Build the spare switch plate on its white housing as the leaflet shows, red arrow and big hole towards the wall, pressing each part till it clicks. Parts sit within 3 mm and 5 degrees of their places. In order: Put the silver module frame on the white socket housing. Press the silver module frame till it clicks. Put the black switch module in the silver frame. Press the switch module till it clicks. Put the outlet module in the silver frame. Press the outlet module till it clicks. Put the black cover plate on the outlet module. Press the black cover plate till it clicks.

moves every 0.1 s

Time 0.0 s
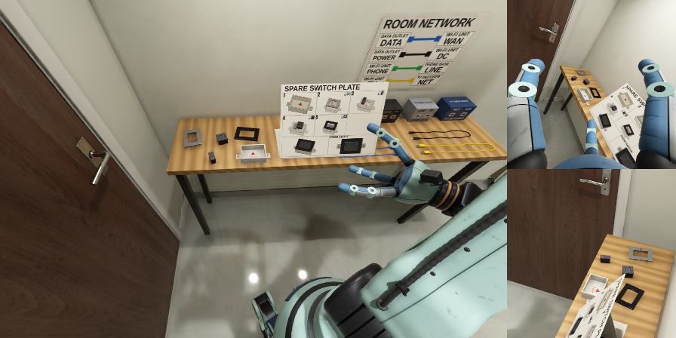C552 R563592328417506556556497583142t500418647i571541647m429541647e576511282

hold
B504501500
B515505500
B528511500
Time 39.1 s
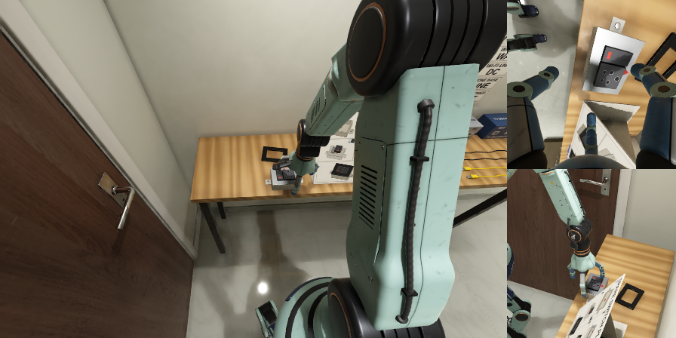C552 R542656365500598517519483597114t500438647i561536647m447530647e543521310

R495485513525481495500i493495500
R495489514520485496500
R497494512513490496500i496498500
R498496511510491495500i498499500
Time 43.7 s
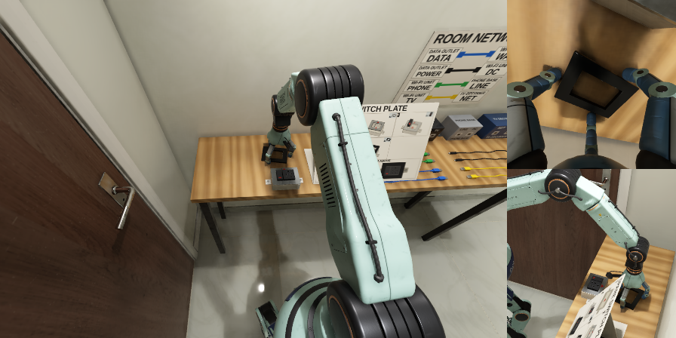C552 R529672407500600500401500514099t500443647i550529646m450529646e537556339

Ri495497500m505497500
Rm505497500
Rt500502500i498499501m502499501
Rt500506500i494496501m507497501
Rt500508500i491495500m509495500
hold
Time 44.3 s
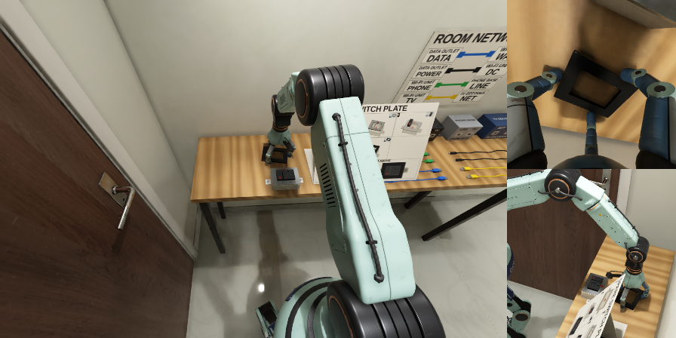C552 R529672407499600500401499514095t500444647i548527646m452527646e537556339

hold
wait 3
R501497500
R501491500
R500483500500499499500
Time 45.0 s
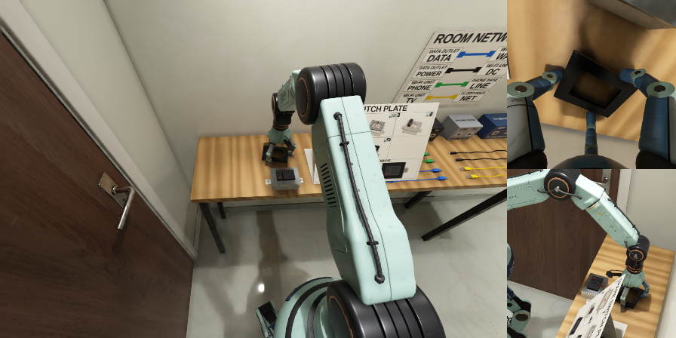C552 R529669407500600500401500514094t500444647i548527646m452527646e537555338

R500477499500498499500
R501469493500496500500
R502466483500494500500
R506477464500493500500
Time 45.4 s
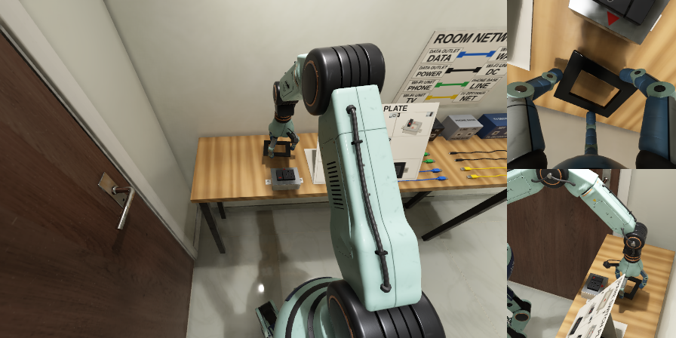C552 R530656401500600501400500507094t500444647i548527646m452527646e538545332

R508492448499492500500
R508498446499492500500
R507499453499494500500
R506502466499496500500
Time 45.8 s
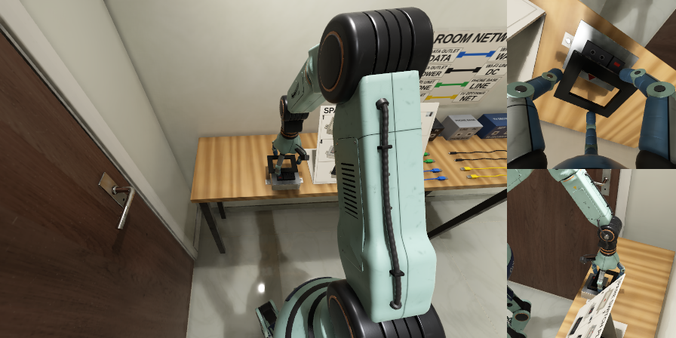C552 R533655379500600501400500496094t500444647i548527646m452527646e539531320

R504504479
R502504489t500504500i491497500m509497500
hold
hold
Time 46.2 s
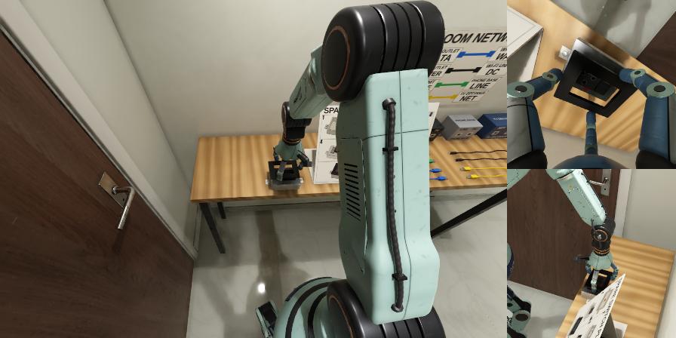C552 R534656375500600500400500495094t500444647i548527646m452527646e539529318

hold
R503501496
R505502492
R504503493500499500500
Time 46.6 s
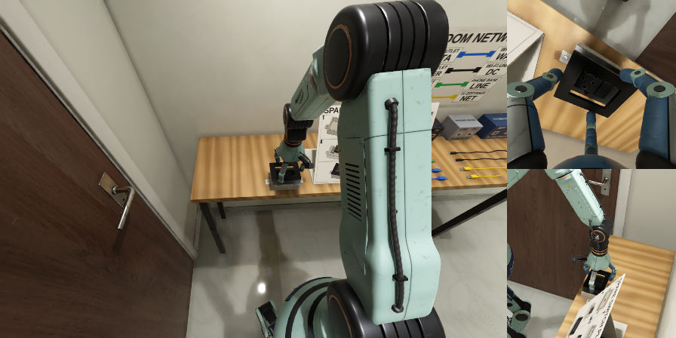C552 R535657373500600500400500495094t500444647i548527646m452527646e540528318

R503503495
R502504498
R501504500
R500504500
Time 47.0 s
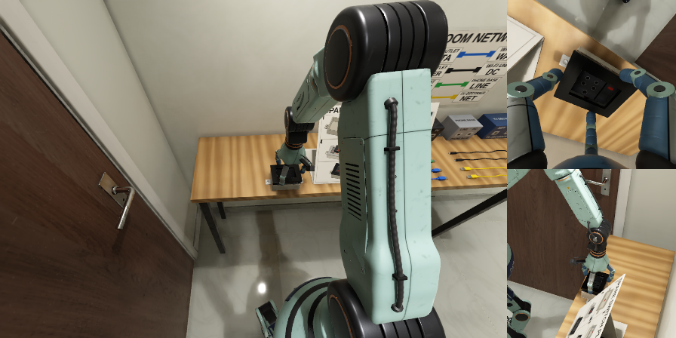C552 R536659372500600500400500494094t500444647i548527646m452527646e540528318

R499503500
R499503500
R500504500
R501504500
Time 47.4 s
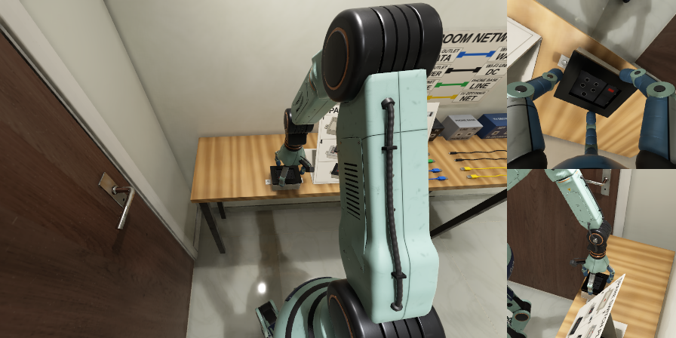C552 R536661372500600500400500494094t500444647i548527646m452527646e540529319

R500504500
hold
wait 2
R500501500t500502500i496498500m504499500
Rt500499500i500500501m501500500
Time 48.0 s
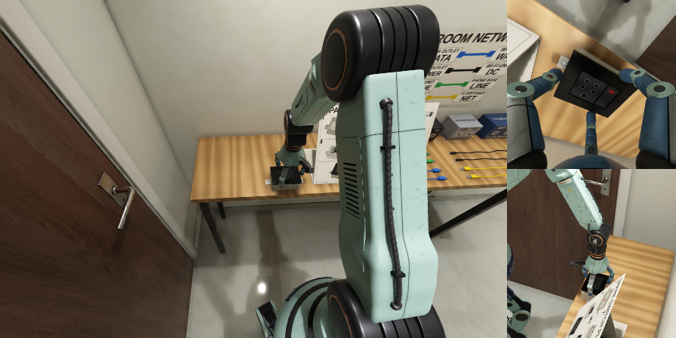C552 R536661372500600500400500494095t500444647i548527646m452527646e540530320

Rt500498500i502501500m498501500
Rt500496500i503502500m496502500
Rt500494500i506504500m494504500
Rt500496500
R500497500i503502500m498502500
